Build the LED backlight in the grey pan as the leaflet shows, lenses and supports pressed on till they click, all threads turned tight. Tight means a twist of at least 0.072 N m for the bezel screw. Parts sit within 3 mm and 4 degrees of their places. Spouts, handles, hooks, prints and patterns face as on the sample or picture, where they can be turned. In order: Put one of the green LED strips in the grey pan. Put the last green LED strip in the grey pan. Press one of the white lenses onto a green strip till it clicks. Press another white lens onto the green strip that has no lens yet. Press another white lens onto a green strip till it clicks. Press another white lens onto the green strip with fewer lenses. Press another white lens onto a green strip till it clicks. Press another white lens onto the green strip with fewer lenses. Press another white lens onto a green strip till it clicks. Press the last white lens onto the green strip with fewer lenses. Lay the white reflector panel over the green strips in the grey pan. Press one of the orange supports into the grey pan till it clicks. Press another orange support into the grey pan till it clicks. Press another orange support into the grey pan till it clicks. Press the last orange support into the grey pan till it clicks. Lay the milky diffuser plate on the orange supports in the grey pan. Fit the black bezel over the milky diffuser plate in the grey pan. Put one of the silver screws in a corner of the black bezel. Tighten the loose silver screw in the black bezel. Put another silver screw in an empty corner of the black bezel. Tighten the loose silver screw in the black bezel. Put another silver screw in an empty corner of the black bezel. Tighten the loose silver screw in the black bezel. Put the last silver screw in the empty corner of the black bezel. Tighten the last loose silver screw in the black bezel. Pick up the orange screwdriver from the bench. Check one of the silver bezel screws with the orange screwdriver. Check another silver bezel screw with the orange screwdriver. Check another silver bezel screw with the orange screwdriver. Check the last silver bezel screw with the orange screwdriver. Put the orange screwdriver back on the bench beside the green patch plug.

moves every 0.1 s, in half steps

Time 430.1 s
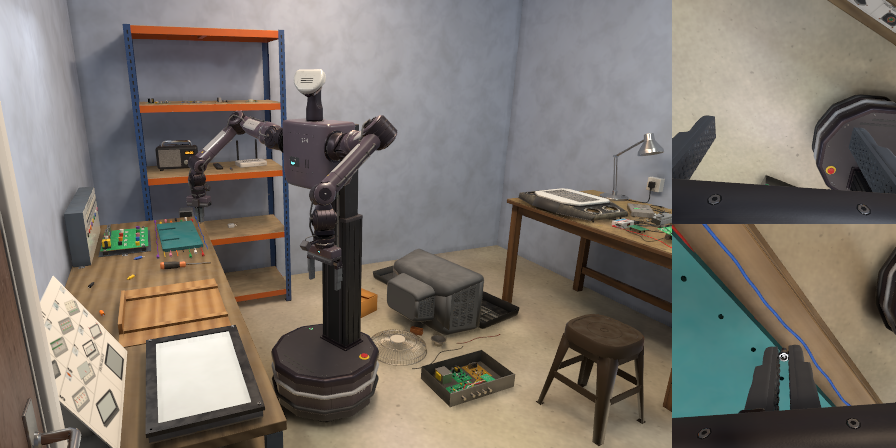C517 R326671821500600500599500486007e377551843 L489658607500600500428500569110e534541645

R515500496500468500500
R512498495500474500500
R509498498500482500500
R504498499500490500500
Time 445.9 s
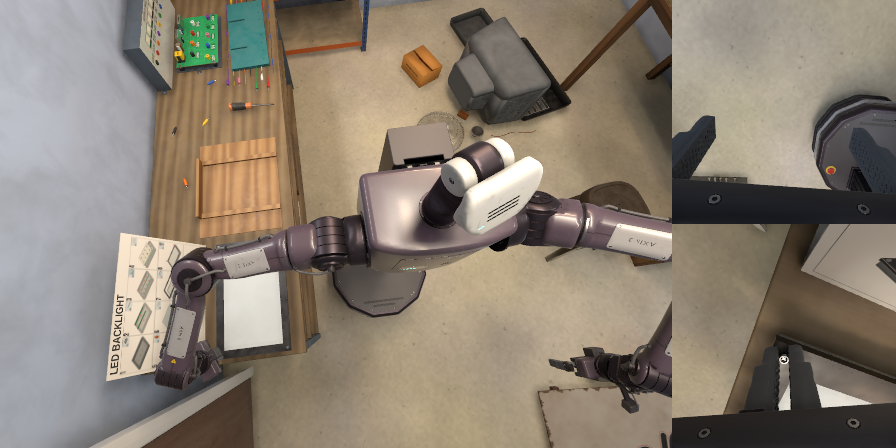C573 R390777217500600500453500588008e416668276 L670756219500600500401500488110e669639278

R503498502500608500500
R503498502500608500500
R503498502500608500500
R502498504500608500500
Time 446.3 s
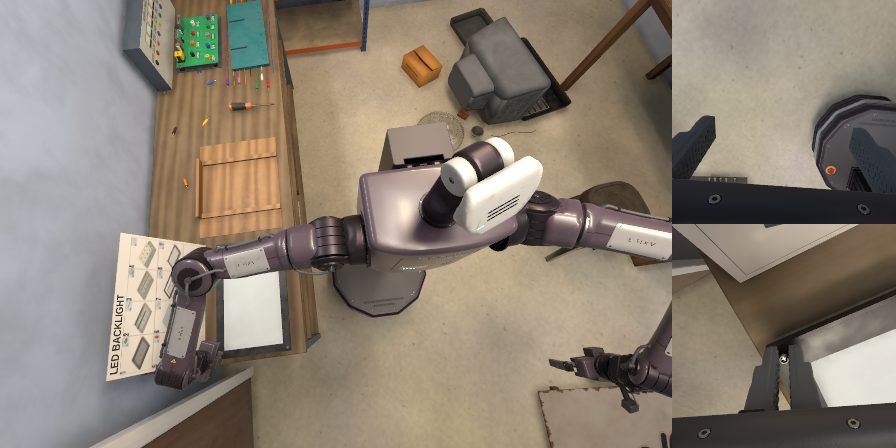C573 R390777217500600500532500595008e416669276 L670756219500600500401500488110e669639278

R502498504498608499500
R502498504500608500500
R503498502500608500500
R503498502500608500500
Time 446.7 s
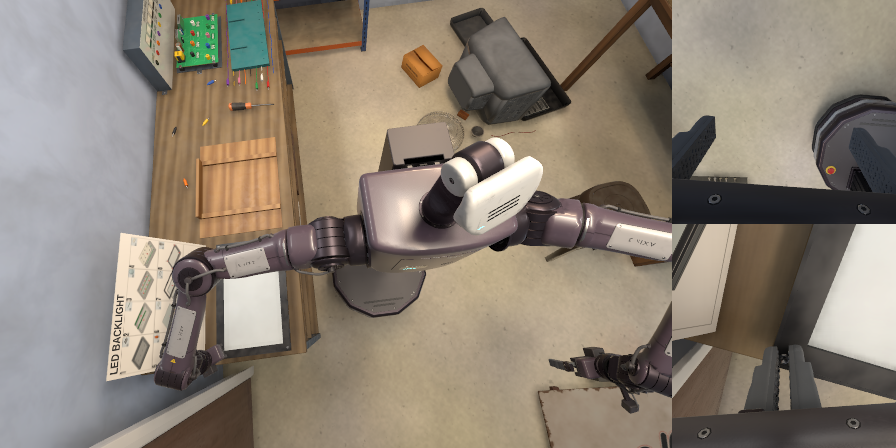C573 R390777217500600500591500541008e416669276 L670756219500600500401500488110e669639278

R503498502498608499500
R503498502498608499500
R500498503500608500500
R500498503500608500500
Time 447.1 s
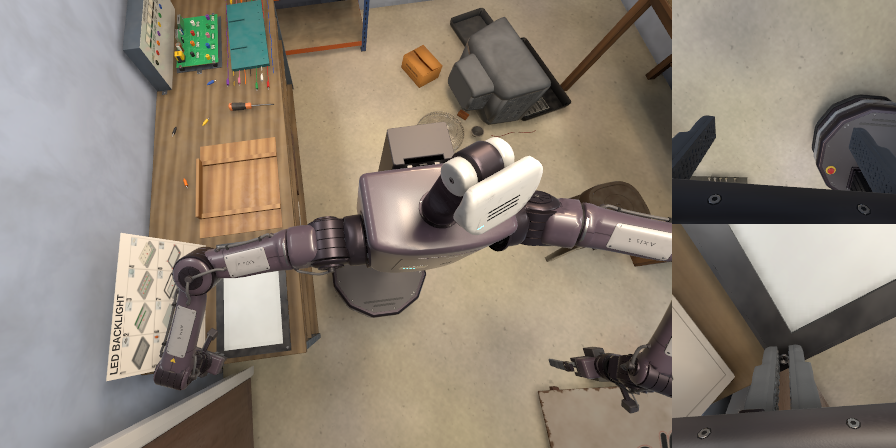C573 R390777217500600500592500461008e417670276 L670756219500600500401500488110e669639278

R500498503500608500500
R500498503498600499500
R500498503498562499500
R500498503500522500500
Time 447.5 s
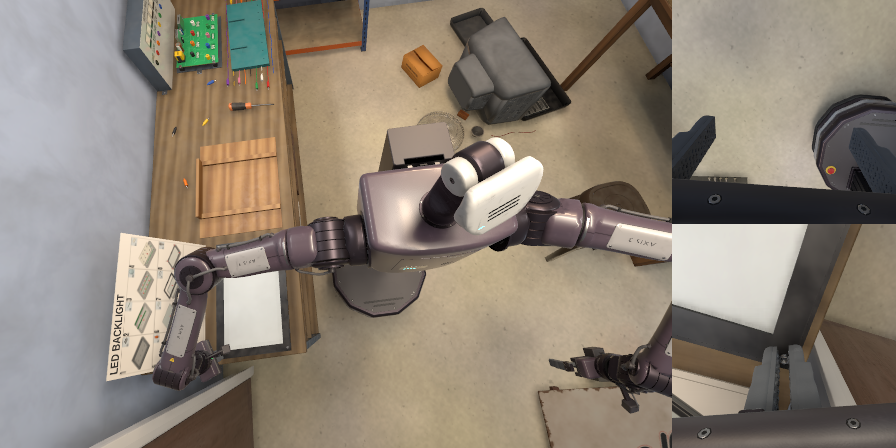C573 R390777217500600500548500412008e417671277 L670756219500600500401500488110e669639278

hold
hold
hold
hold
R500498503499498502510
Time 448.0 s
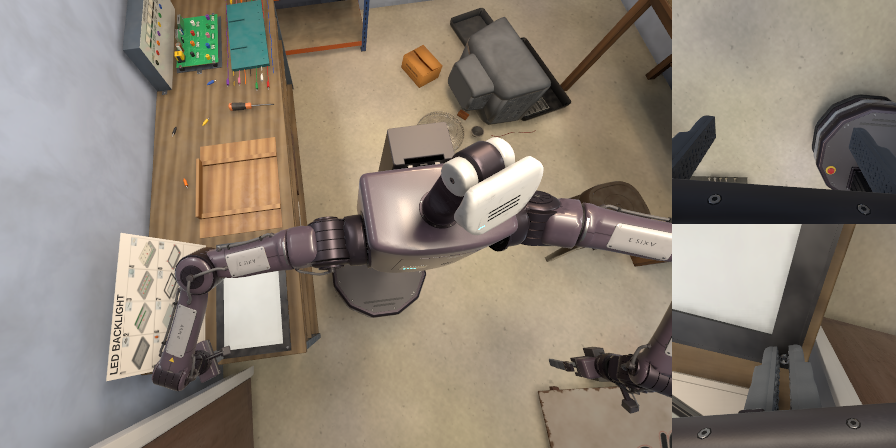C573 R390777217500600500546500411008e417672277 L670756219500600500401500488110e669639278

R500498503499490502507
R500498503500452500500
R500498503500414500500
R500498503500396500500
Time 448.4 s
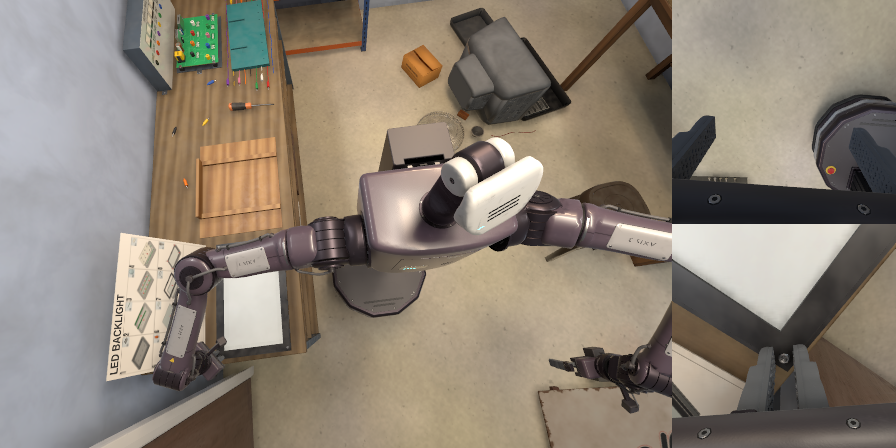C573 R390777217500600500580500440015e417671276 L670756219500600500401500488110e669639278

R502498504500392500500
R504498505500392500500
R503496502500392500500
R502496501500392500500
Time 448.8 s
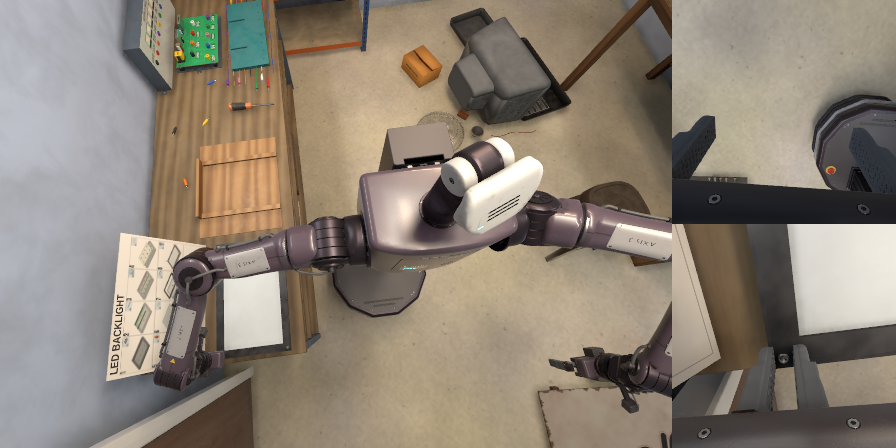C573 R390777217500600500598500518015e417670276 L670756219500600500401500488110e669639278

R502498504500392500500
R502498504500392500500
R500498503497392500500
R500498503497392500500
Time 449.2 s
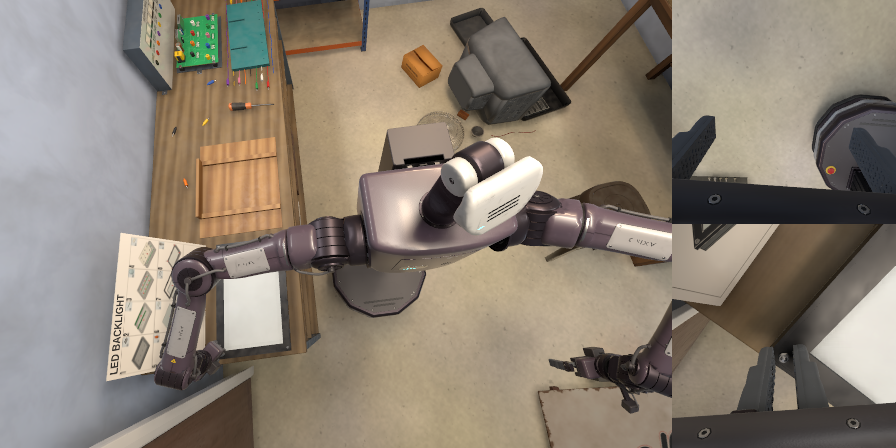C573 R390777218500600500554500584015e416669276 L670756219500600500401500488110e669639278

R502498504500392500500
R502498501500392500500
R500498503500392500500
R502498504500392500500
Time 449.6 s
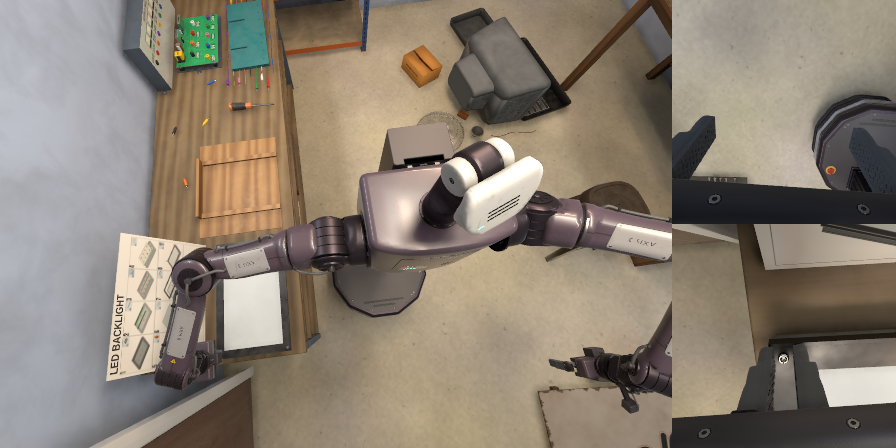C573 R390777218500600500475500597015e416669276 L670756219500600500401500488110e669639278

R502498501500392500500
R500498503499392502500
R502498504499392502500
R502496504500392500500
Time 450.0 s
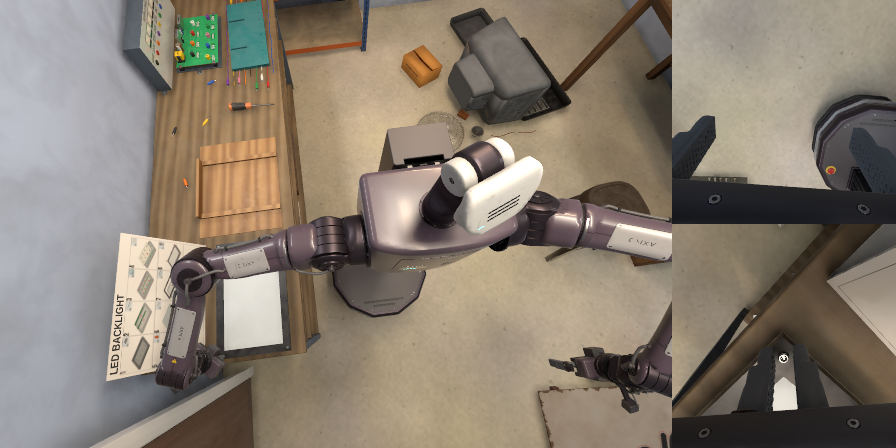C573 R390777218500600500412500547015e416668276 L670756219500600500401500488110e669639278

R502498501500392500500
R500498503500392500500
R500498503500392500500
R502498501500392500500
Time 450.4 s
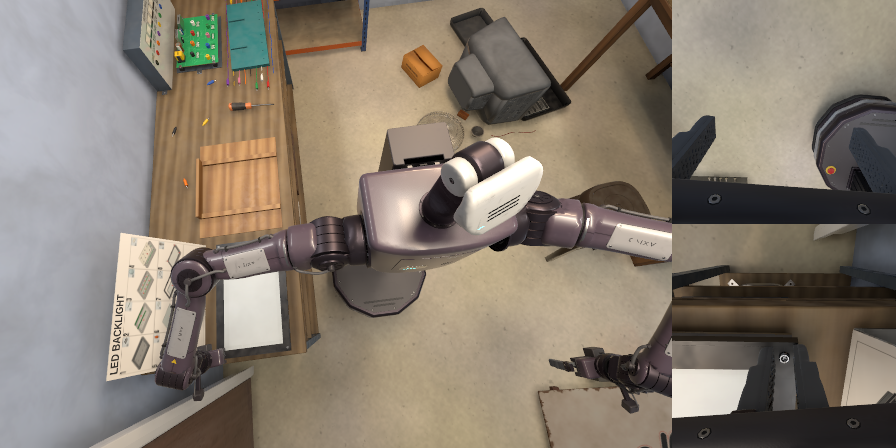C573 R390777217500600500405500468015e416668275 L670756219500600500401500488110e669639278

R502498501500400500485
R502498504500440500500
R502498504500488500500
R500498503500544500500
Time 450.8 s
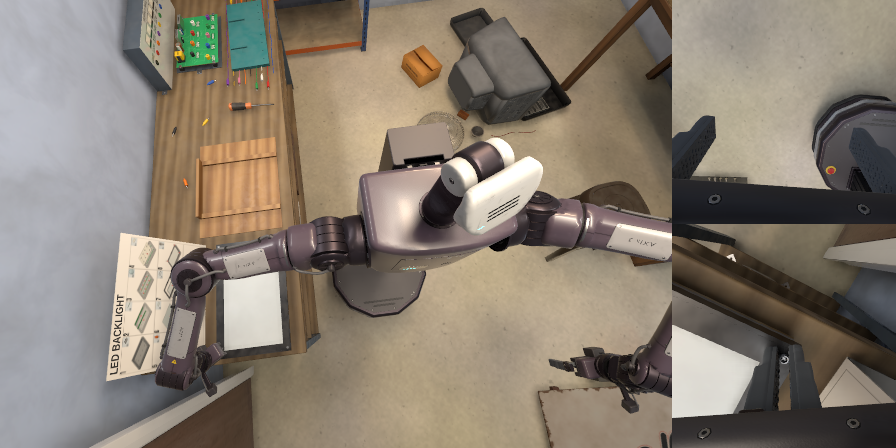C573 R390777217500600500419500441008e416668275 L670756219500600500401500488110e669639278

R502498504498588499500
R502498504498604499500
R502498504500608500500
R502498504500608500500
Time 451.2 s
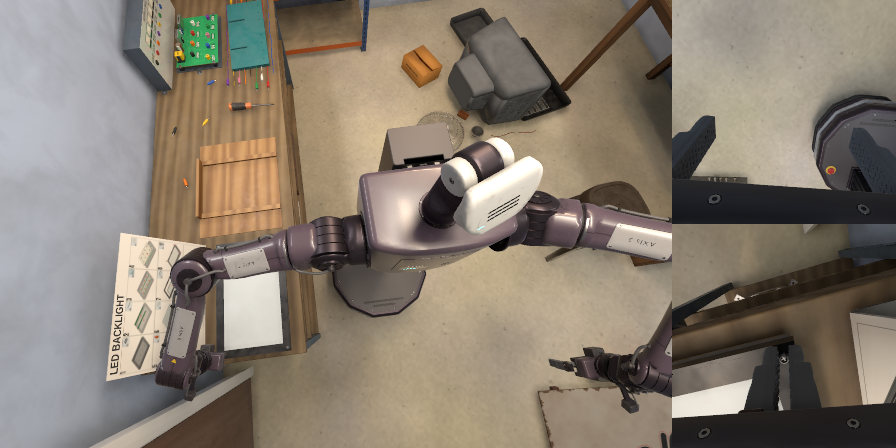C573 R390777217500600500401500516008e416668275 L670756219500600500401500488110e669639278

R502498504500608500500
R502498504500608500500
R502498504501608498500
R502498504501608498500
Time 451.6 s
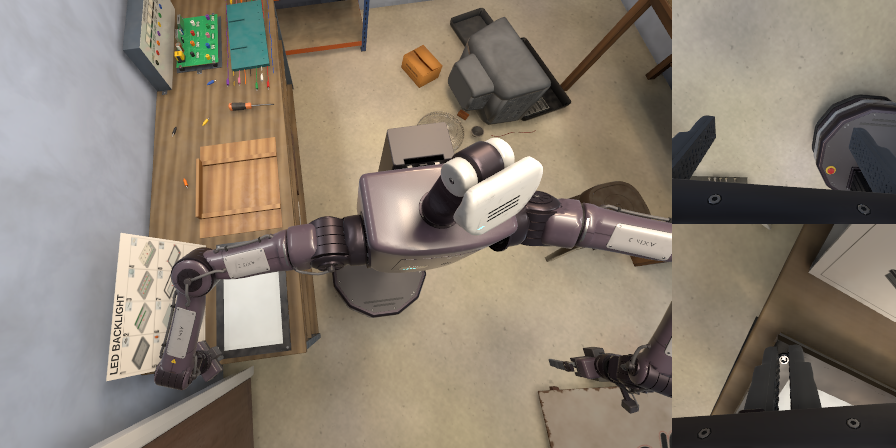C573 R390777217500600500444500583008e416669276 L670756219500600500401500488110e669639278

R502498504500608500500
R502498504500608500500
R502498504500608500500
R503498502500608500500
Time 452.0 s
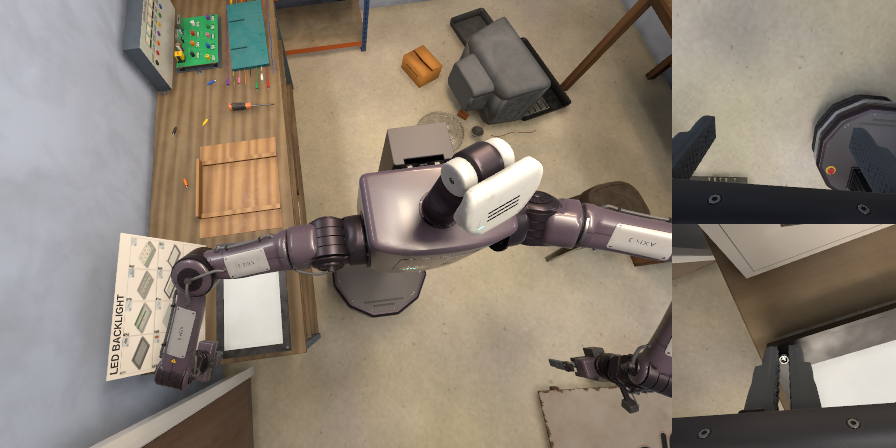C573 R390777217500600500522500597008e416669276 L670756219500600500401500488110e669639278

R503498502500608500500
R503498502500608500500
R503498502500608500500
R502498504500608500500
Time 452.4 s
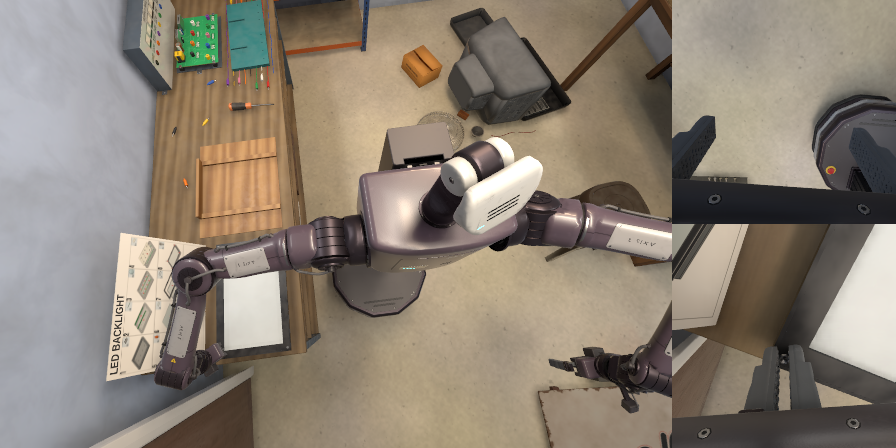C573 R390777217500600500587500550008e416669276 L670756219500600500401500488110e669639278

R502498504500608500500
R502496504500608500500
R502496501498608499500
R502496501498608499500
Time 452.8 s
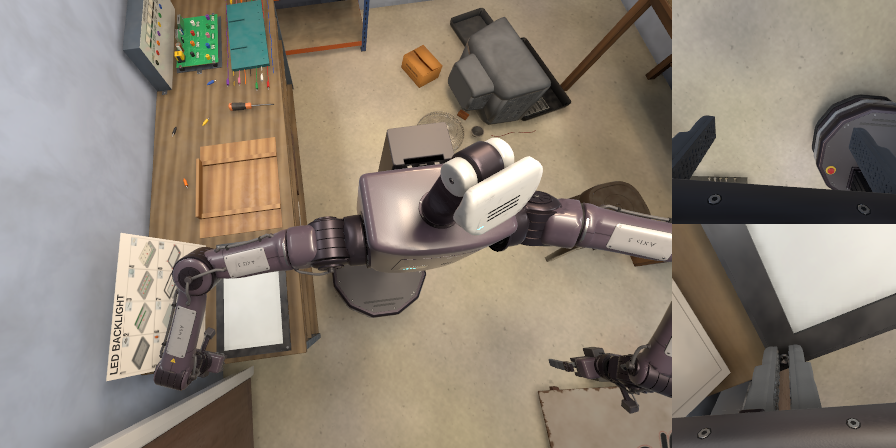C573 R390777217500600500596500470008e416670276 L670756219500600500401500488110e669639278

R500496503500608500500
R500496503500608500500
R500496503500600500500
R500496503500562500500
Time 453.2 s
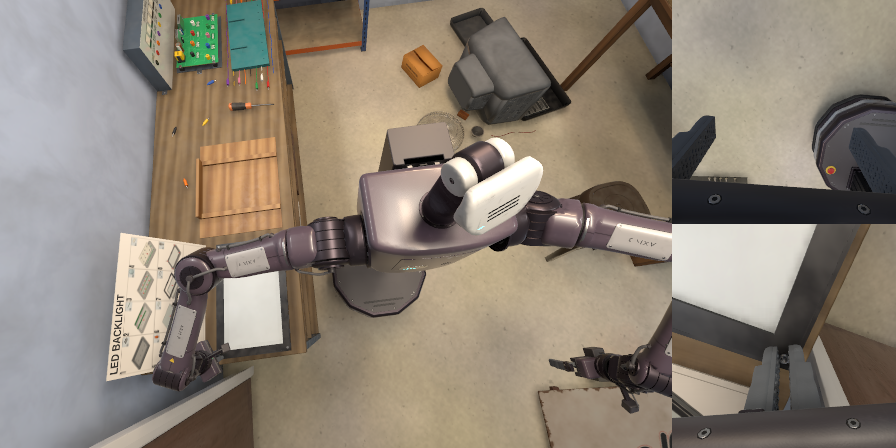C573 R390777217500600500550500413008e417672276 L670756219500600500401500488110e669639278

R500496503499522502500
hold
hold
R500496503500498500510
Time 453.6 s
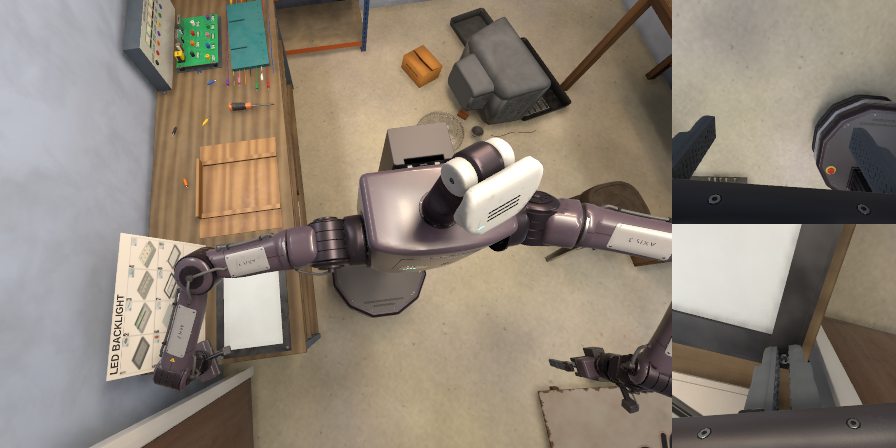C573 R390777217500600500546500411008e417671277 L670756219500600500401500488110e669639278

R500496503500490500507
R500496503500452500500
R502496504500412500500
R502498504500396500500
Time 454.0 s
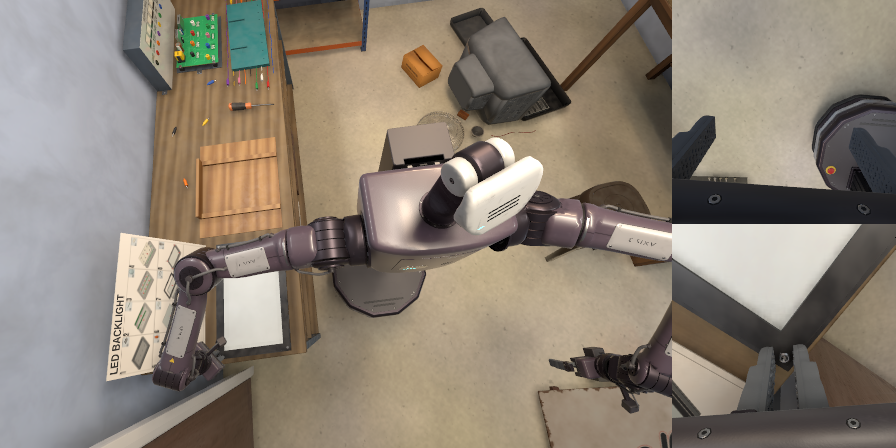C573 R390777217500600500580500440015e417671276 L670756219500600500401500488110e669639278

R503500502498394499500
R502498504500392500500
R502498504499392502500
R502498504500392500500
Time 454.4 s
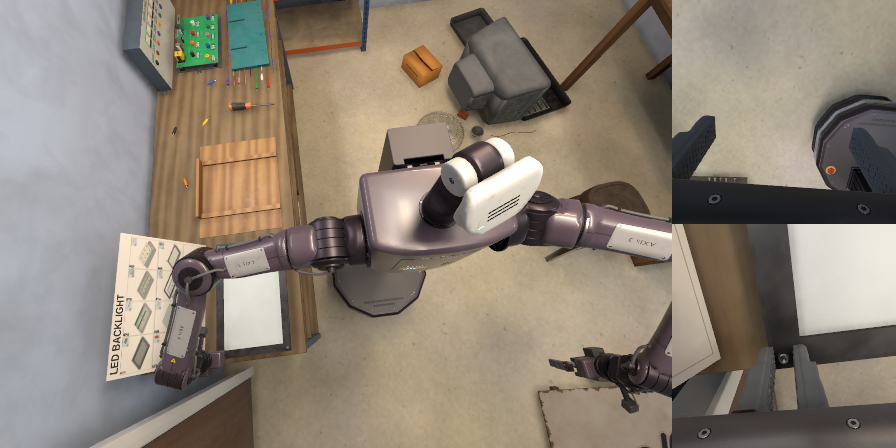C573 R390777217500600500598500518015e416670276 L670756219500600500401500488110e669639278

R502498504500392500500
R500498503500392500500
R500496503500392500500
R502498504500392500500
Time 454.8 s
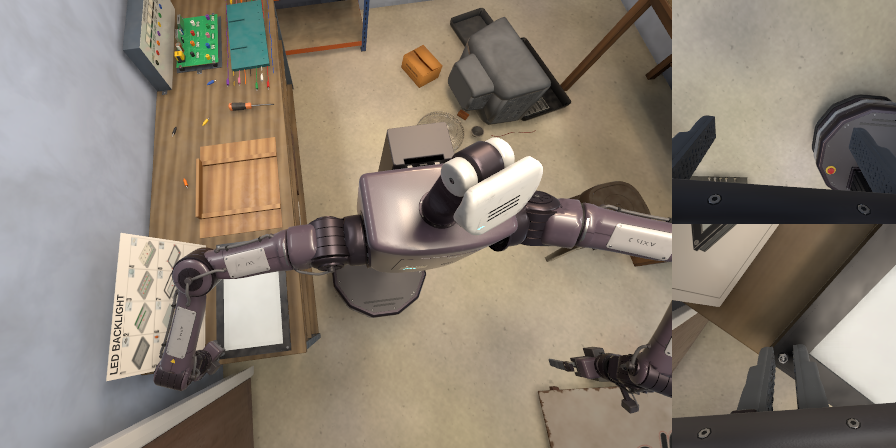C573 R390777218500600500554500584015e417670276 L670756219500600500401500488110e669639278

R500498503499392502500
R502498501499392502500
R503498502500392500500
R502498504500392500500
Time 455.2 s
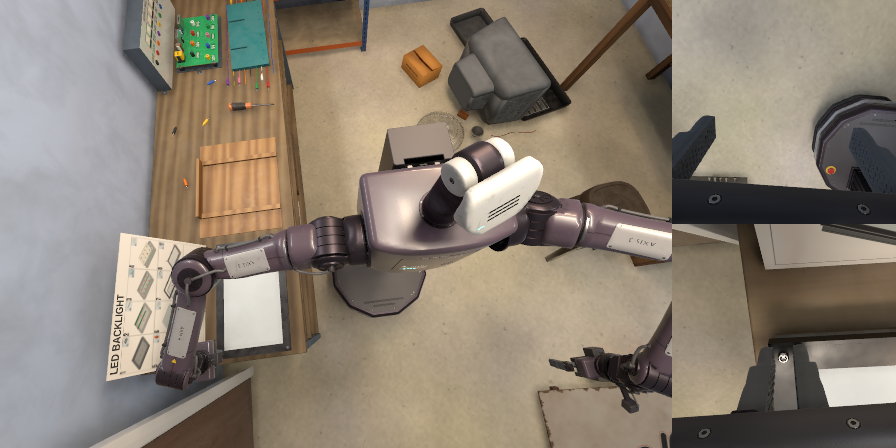C573 R390777218500600500475500597015e416669276 L670756219500600500401500488110e669639278

R500498503500392500500
R500498503500392500500
R502498501500392500500
R502496501500392500500
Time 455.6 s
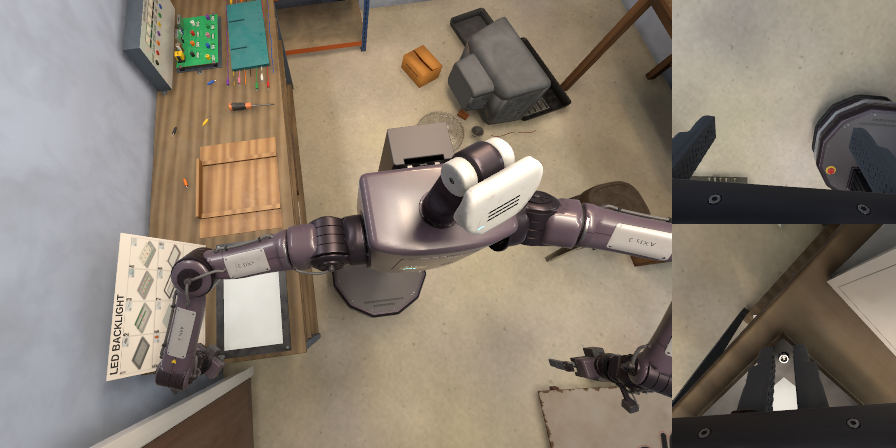C573 R390777217500600500412500547015e416669275 L670756219500600500401500488110e669639278

R502498504500392500500
R502498504498392499500
R502498501500392500500
R502496501500392500500
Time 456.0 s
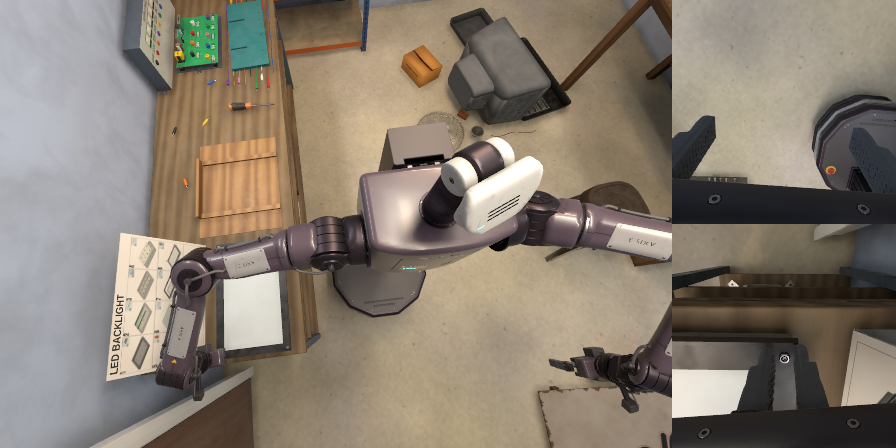C573 R390777217500600500405500468015e416668275 L670756219500600500401500488110e669639278

R500498503500400500485
R500498503500440500500
R500498503500488500500
R502498504500544500500
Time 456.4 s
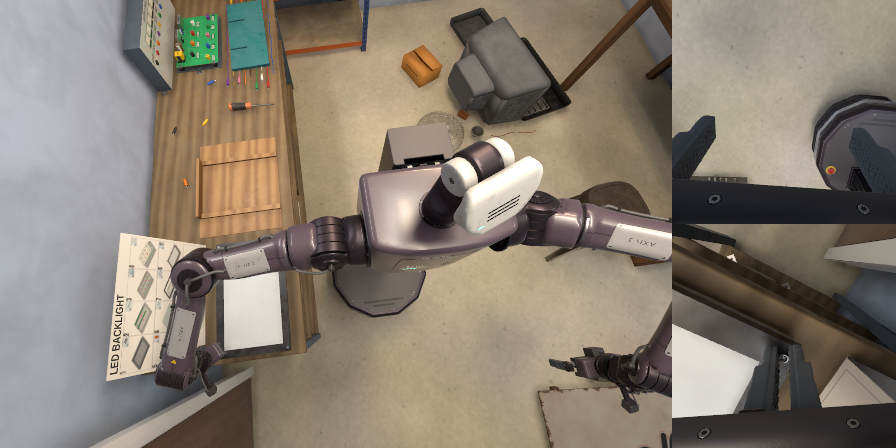C573 R390777217500600500419500441008e416668275 L670756219500600500401500488110e669639278

R502498504500588500500
R502498504500604500500
R502498504500608500500
R502498504500608500500
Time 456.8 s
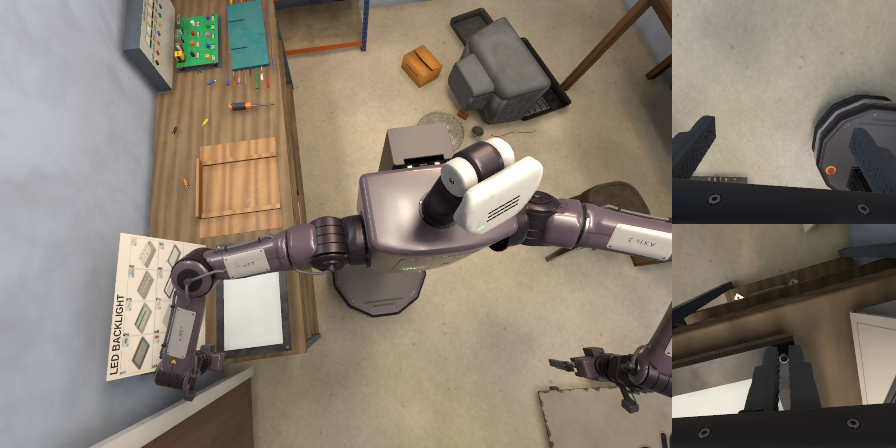C573 R390777217500600500401500515008e416668275 L670756219500600500401500488110e669639278

R502498504500608500500
R502498504500608500500
R502498504500608500500
R502498504500608500500
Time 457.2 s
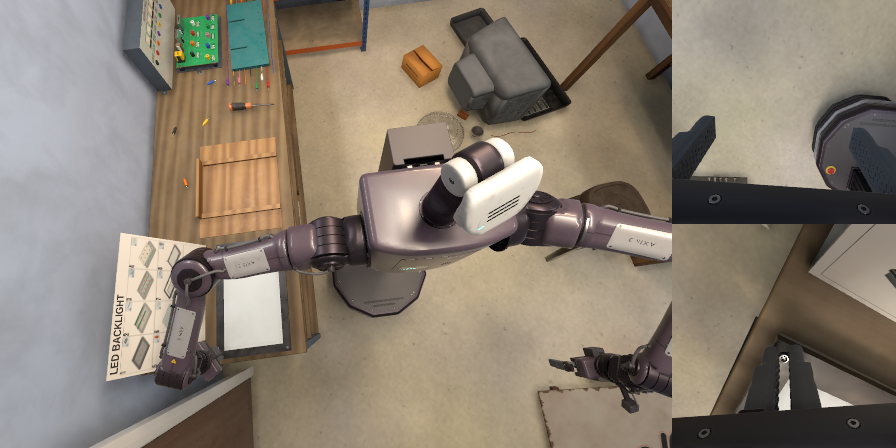C573 R390777217500600500444500583008e416669276 L670756219500600500401500488110e669639278

R502498504500608500500
R502498504500608500500
R502498504500608500500
R502498504500608500500
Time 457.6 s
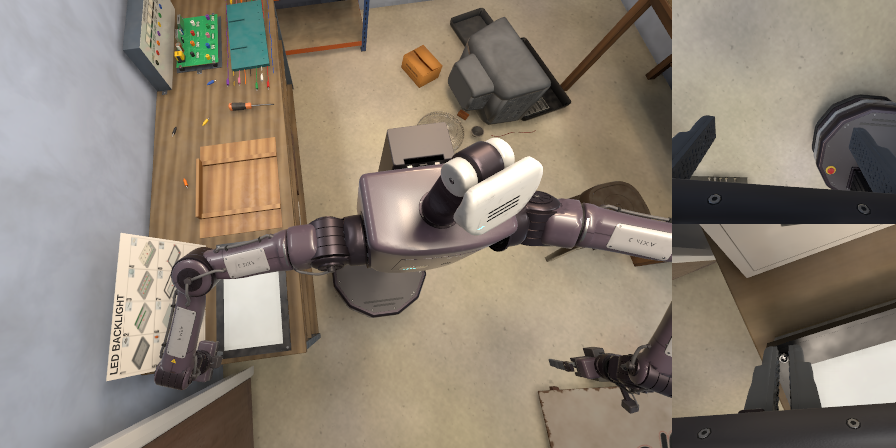C573 R390777217500600500522500597008e416669276 L670756219500600500401500488110e669639278

R502498504500608500500
R502498504500608500500
R502498504500608500500
R502498504500608500500
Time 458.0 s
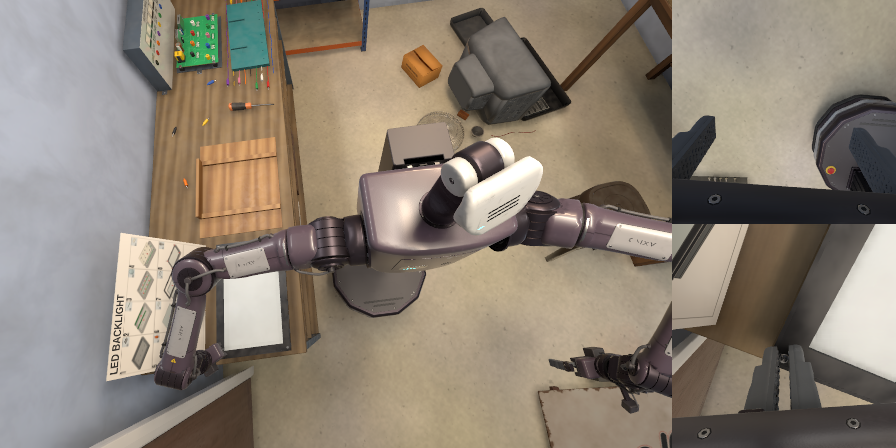C573 R390777217500600500581500559008e416669276 L670756219500600500401500488110e669639278

R502498504500608500500
R502498504500608500500
R502498504500608500500
R502498504500608500500
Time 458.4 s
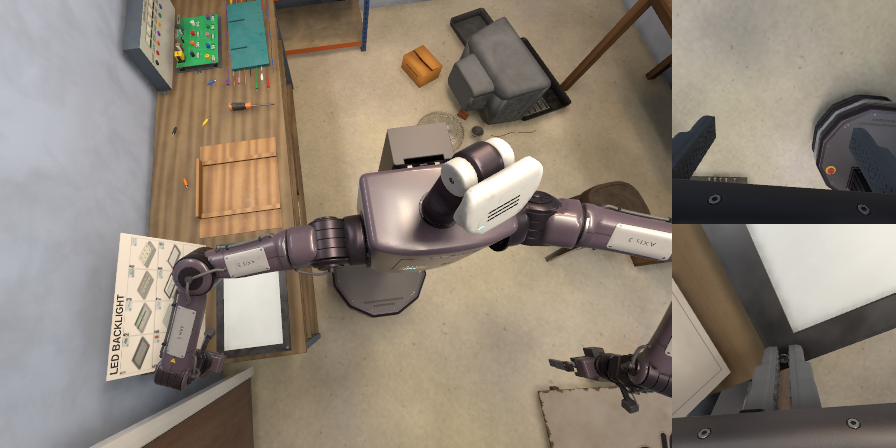C573 R390777217500600500596500470008e416670276 L670756219500600500401500488110e669639278

R502498504500608500500
R502498504498608499500
R502498504498600499500
R502498504500562500500
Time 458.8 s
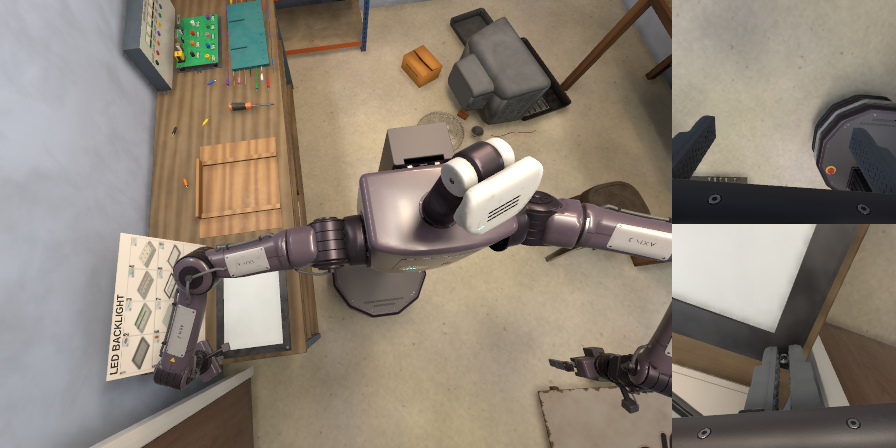C573 R390777217500600500550500413008e416671277 L670756219500600500401500488110e669639278

R502498504500522500500
hold
hold
R502496504500498500510
R502496504500490500507
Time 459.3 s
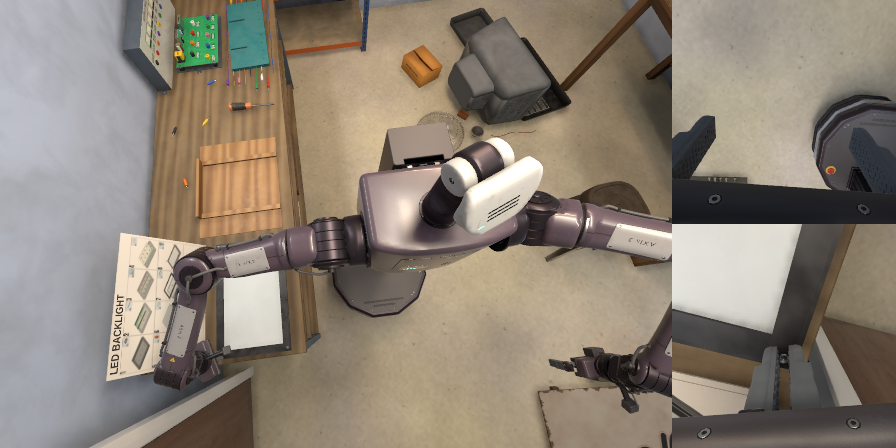C573 R390777217500600500547500412008e416671277 L670756219500600500401500488110e669639278

R502496504500452500500
R502498504500412500500
R502498504500396500500
R502496501500394500500
